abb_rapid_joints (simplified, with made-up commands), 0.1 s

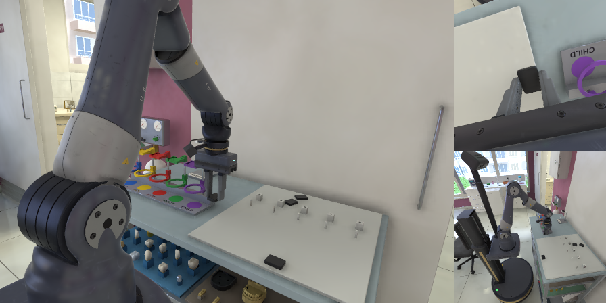R joints -6 27 99 0 53 5, 452 42 87, 0 -1 -100, -3 100 -1, 29. Torso joints 492. Base. Camera -121 -366 383, 81 53 -24, 55 -83 4
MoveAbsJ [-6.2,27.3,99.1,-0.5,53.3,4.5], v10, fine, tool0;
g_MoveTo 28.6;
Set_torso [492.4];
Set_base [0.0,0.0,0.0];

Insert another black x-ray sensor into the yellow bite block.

MoveAbsJ [-11.6,21.5,98.9,-1.0,59.5,-2.0], v300, fine, tool0;
g_MoveTo 1.2;
